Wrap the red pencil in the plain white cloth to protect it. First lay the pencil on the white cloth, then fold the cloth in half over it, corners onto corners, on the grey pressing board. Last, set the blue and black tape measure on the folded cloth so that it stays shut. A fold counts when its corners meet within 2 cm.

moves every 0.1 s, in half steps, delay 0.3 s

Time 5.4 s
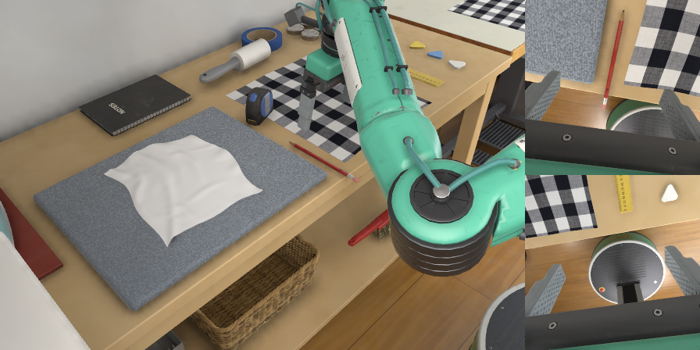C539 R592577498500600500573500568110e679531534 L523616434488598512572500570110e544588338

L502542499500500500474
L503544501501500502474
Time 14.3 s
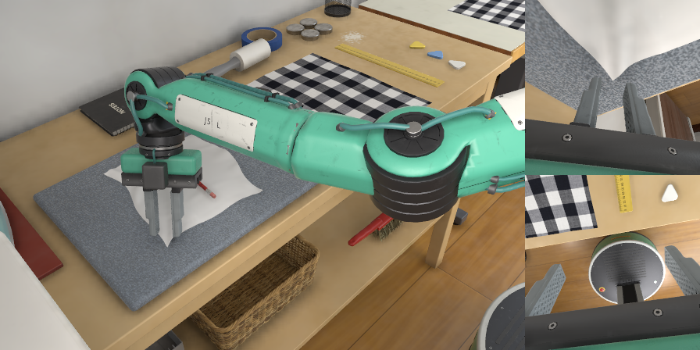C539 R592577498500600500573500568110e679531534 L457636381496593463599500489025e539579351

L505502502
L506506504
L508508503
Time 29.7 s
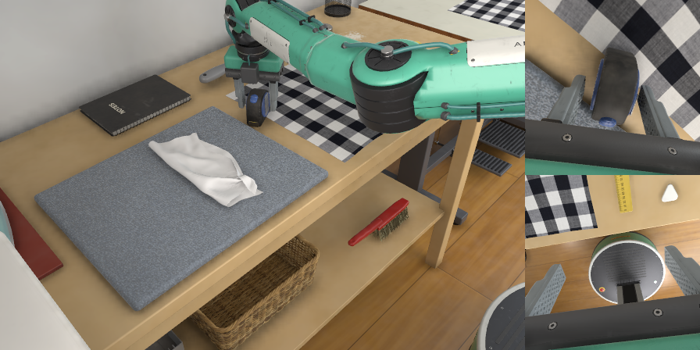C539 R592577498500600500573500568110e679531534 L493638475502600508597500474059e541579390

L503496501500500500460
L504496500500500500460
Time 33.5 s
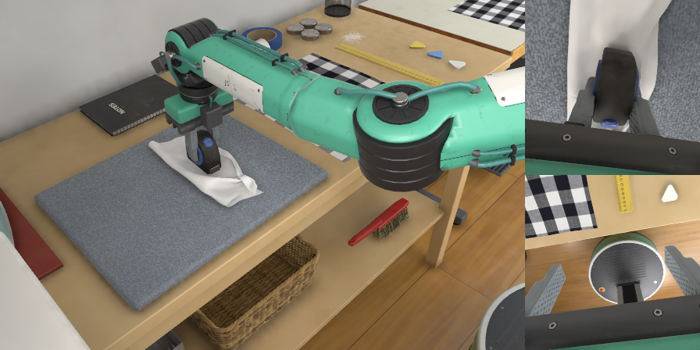C539 R592578498500600500573500568110e679531534 L468634431494600507578500563032e537577360

L503496501500500500522
hold
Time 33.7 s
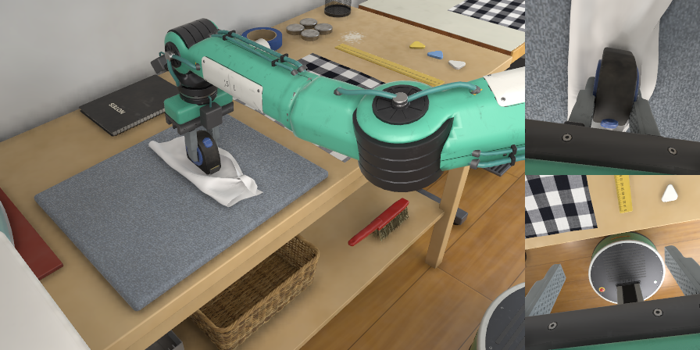C539 R592577498500600500573500568110e679531534 L468634431494600507578500563032e537577360

hold
L504498498
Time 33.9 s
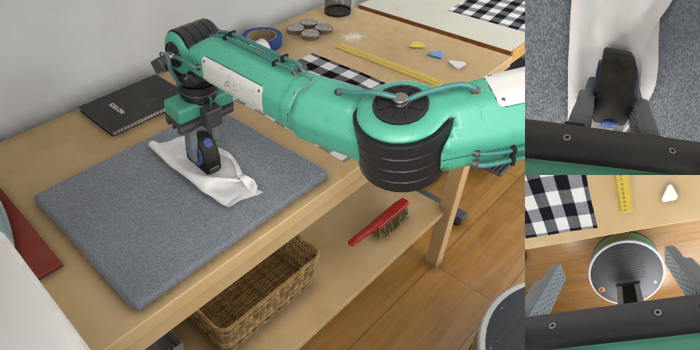C539 R592577498500600500573500568110e679531534 L467634431494600507578500563036e537577360

hold
hold
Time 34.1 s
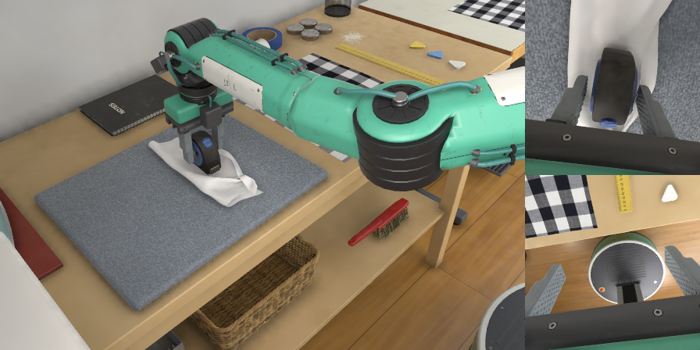C539 R592577498500600500573500568110e679531534 L467634431494600507578500563054e537577360

hold
L504474498
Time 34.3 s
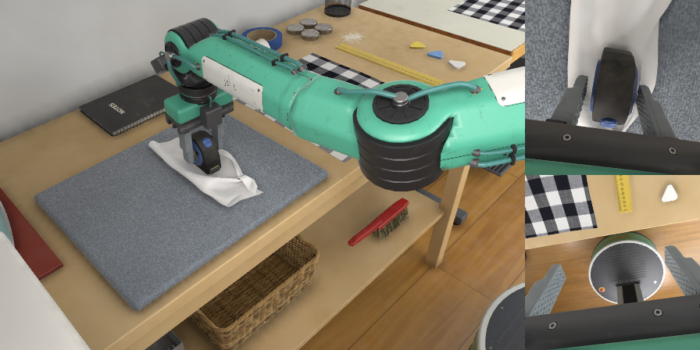C539 R592577498500600500573500568110e679531534 L468634431494600507578500563054e537577360

L507450497
L516424492
L531412486
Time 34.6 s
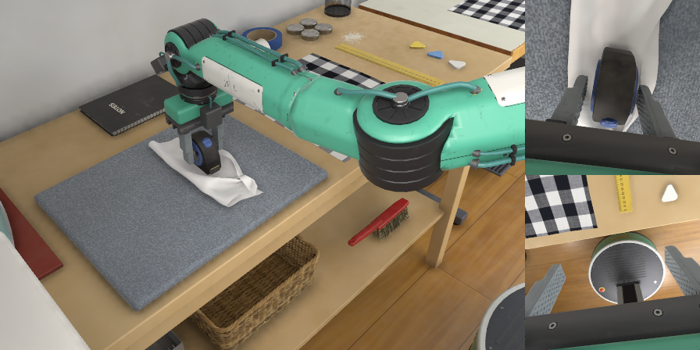C539 R592578498500600500573500568110e679531534 L468634431494600507578500563054e537577360

L554416475
L578432468
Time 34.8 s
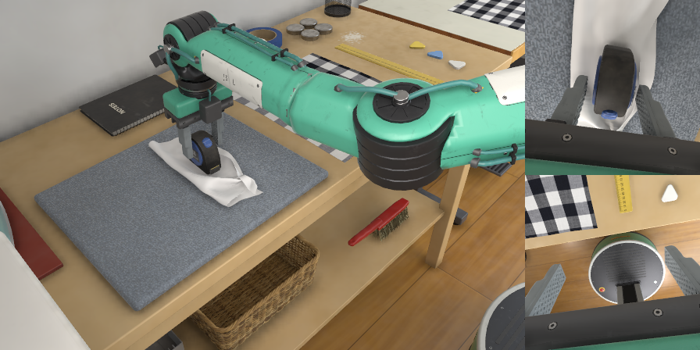C539 R592578498500600500573500568110e679531534 L468628430494600507578500563054e537574358

L591442464e508478428
L592446466e511478433
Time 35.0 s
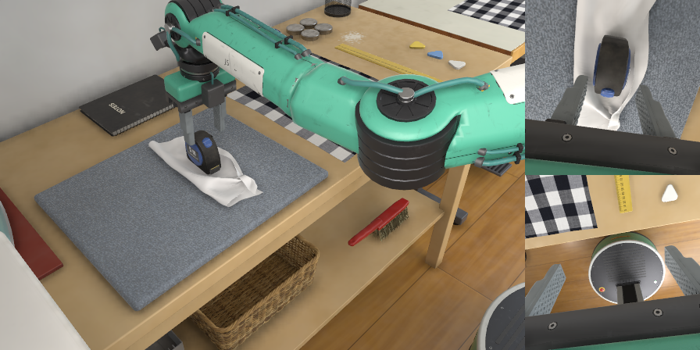C539 R592578498500600500573500568110e679531534 L472618428494600507578500563054e537572352

L575456472
L552470480
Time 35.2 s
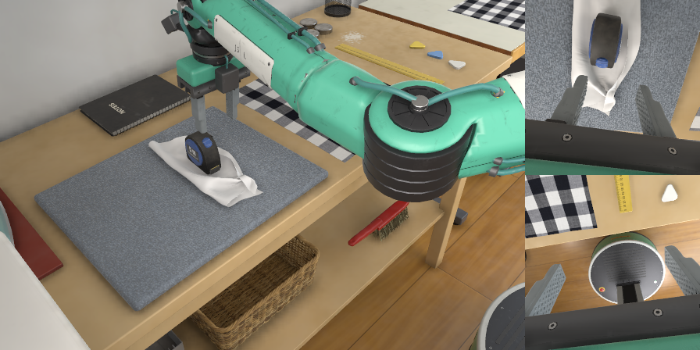C539 R592577498500600500573500568110e679531534 L480611425493600507578501563054e538570343

L529484491
hold
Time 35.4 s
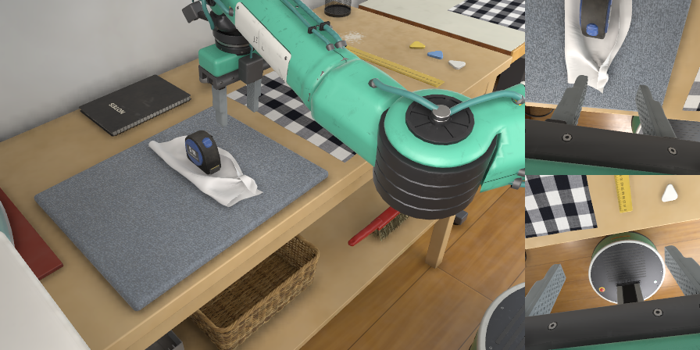C539 R592577498500600500573500568110e679531534 L489606421493600507578501563054e540568336

hold
hold
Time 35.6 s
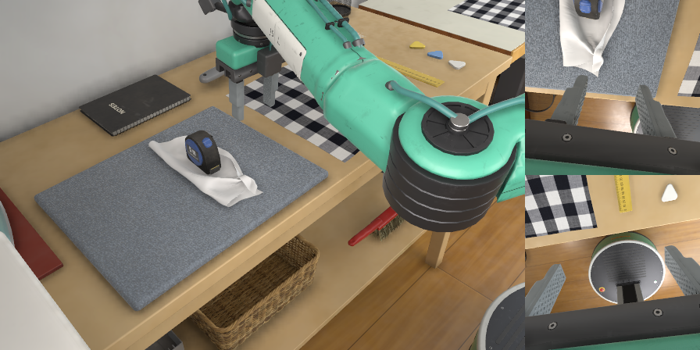C539 R592577498500600500573500568110e679531534 L494603420493600507578501563054e540567334

hold
hold
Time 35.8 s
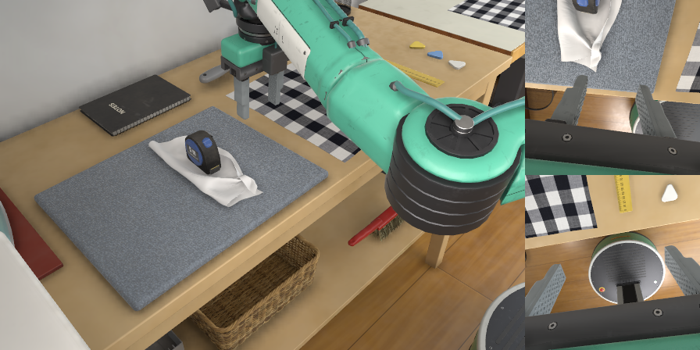C539 R592578498500600500573500568110e679531534 L494603420494600507578500563054e540567334

hold
hold
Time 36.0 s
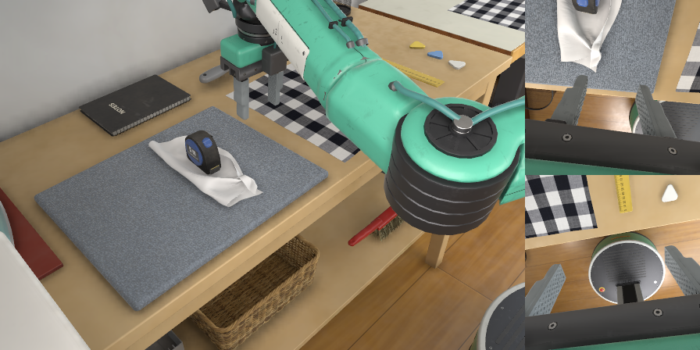C539 R592578498500600500573500568110e679531534 L494603420494600507578500563054e540567334

hold
hold
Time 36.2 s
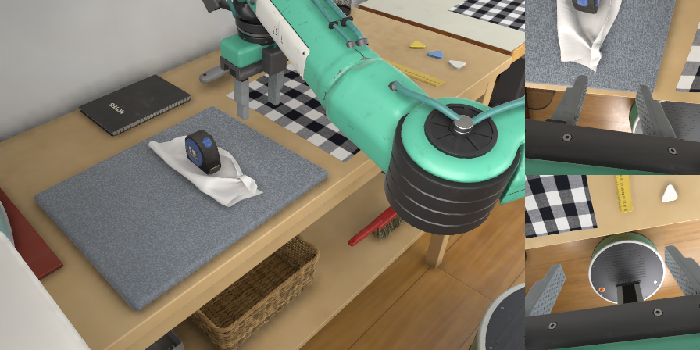C539 R592577498500600500573500568110e679531534 L494603420494600507578500563054e540567334

hold
hold
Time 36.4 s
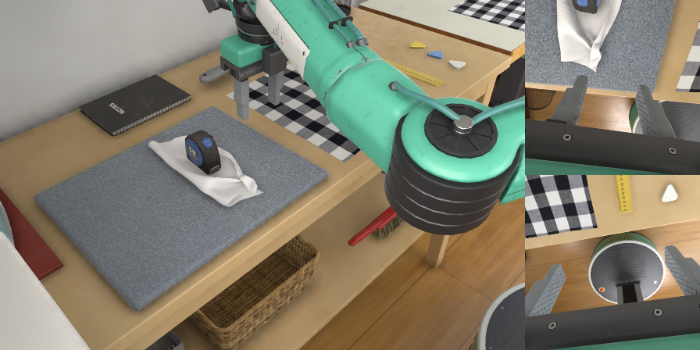C539 R592577498500600500573500568110e679531534 L494603420494600507578500563054e540567334

hold
hold
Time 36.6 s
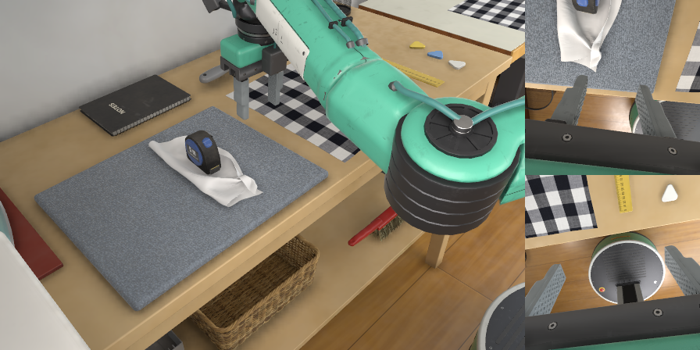C539 R592577498500600500573500568110e679531534 L494603420494600507578500563054e540567334

done
